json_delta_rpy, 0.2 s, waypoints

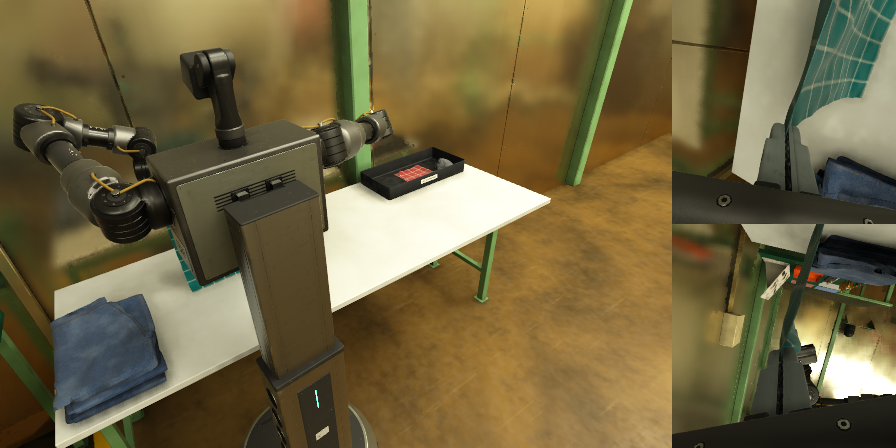R 493 -202 329, 14 97 -19, -90 5 -44, 2. L 509 139 330, 43 -2 -90, -90 5 -43, 2. Base. Camera -792 282 964, 71 -45 -54, -58 -81 -7

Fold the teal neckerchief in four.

{"right": {"position": {"x": 22.5, "y": -1.1, "z": -13.5}, "rotation": {"roll": -0.8, "pitch": -1.4, "yaw": -0.4}, "grip": 0.00}, "left": {"position": {"x": 22.1, "y": -0.8, "z": -13.1}, "rotation": {"roll": -0.1, "pitch": -1.7, "yaw": 0.0}, "grip": 0.00}, "base": {"forward": 0.1, "left": 0.0, "turn_left": 0.0}}
